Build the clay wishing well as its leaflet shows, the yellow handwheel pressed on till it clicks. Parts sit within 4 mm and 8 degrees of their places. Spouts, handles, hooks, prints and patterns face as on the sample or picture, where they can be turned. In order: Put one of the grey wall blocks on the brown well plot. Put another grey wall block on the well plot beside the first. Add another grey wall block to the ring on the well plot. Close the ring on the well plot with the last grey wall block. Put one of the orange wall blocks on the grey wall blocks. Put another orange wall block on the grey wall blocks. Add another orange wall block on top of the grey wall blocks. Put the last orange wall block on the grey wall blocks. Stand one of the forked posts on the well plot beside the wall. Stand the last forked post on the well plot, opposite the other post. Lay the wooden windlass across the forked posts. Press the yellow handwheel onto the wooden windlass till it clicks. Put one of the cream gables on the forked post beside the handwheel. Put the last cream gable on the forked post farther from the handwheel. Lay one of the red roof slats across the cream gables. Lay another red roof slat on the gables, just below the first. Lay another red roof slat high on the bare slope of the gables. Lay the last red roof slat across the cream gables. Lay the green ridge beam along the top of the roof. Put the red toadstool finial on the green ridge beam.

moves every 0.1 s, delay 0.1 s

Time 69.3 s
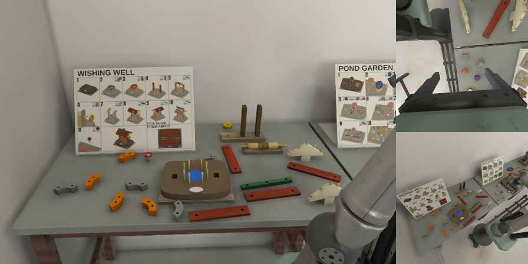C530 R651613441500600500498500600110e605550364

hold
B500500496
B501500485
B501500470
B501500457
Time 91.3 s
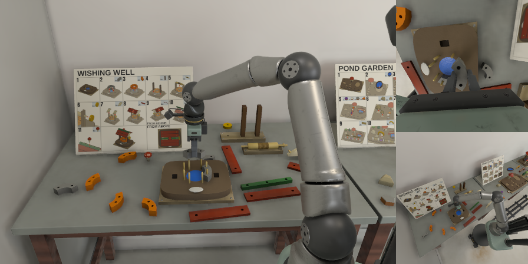C530 R497657484500600500499500600025e562564431

R500500500
hold
R500501500
R500504501
R499507502
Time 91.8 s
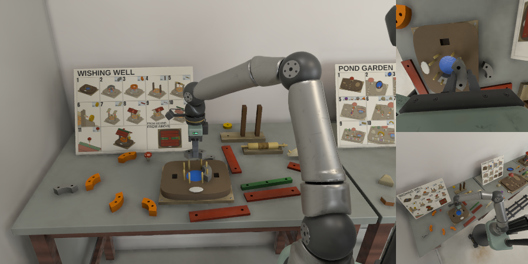C530 R497657484500600499499501600025e562564431

R499507501
R500507500
R500511500
R500516500
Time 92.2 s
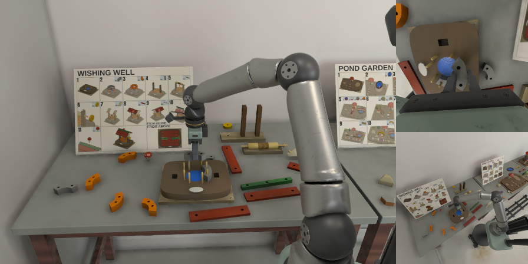C530 R497661484500600499499501600025e561566433

R500519500
R500518500
R500515500
R500511500
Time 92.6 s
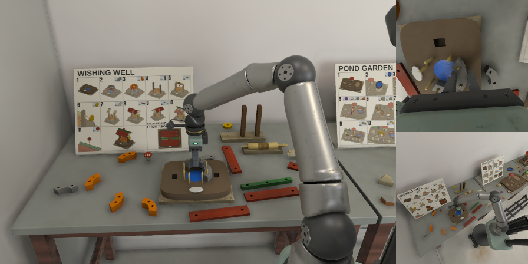C530 R497669484500600499499501600025e560568435

R500505500
hold
hold
R500500500
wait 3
R500500500500500500511
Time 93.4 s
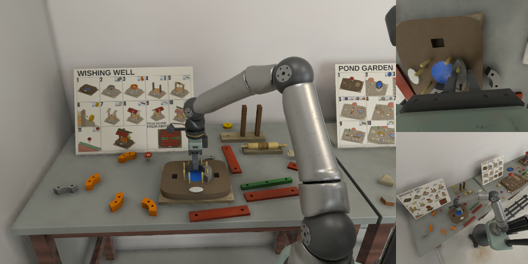C530 R497671484500600500499500600025e560569436

hold
hold
hold
R500498500
R500494500
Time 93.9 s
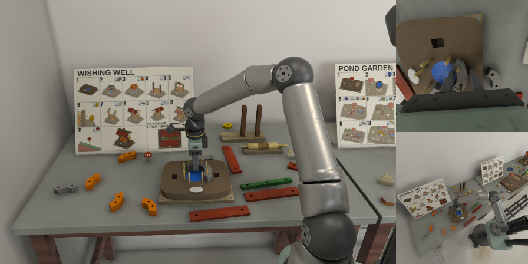C530 R497671484500600500499500600036e560569436

R500487500
R500477500
R501472502500499500500
R504475508500497500500
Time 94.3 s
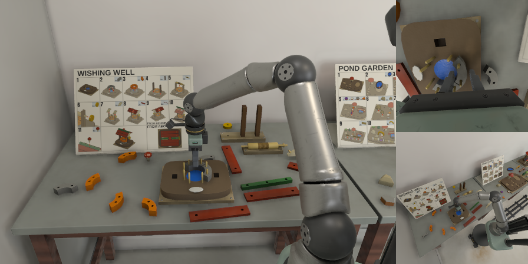C530 R497665484500600500499500600036e561567434

R507484517500493500506
R511493528500489500500
R514501534500486500500
R514509534501486500500
